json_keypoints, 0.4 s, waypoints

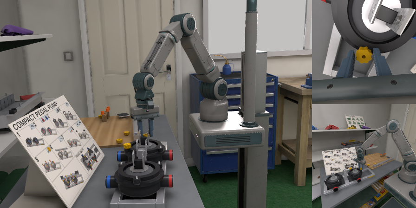R 422 327 975, 0 0 -100, 94 34 1, 33. Base. Camera 434 1627 1399, -5 -97 -22, -100 6 -4
{"arm": {"points": [421.1, 326.6, 1095.3, 396.6, 318.0, 975.1, 446.6, 336.2, 975.4]}, "base": [0.0, 0.0, 0.000]}

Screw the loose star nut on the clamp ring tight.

{"arm": {"points": [421.1, 326.8, 1096.0, 414.3, 301.4, 975.9, 428.9, 352.5, 976.1]}}
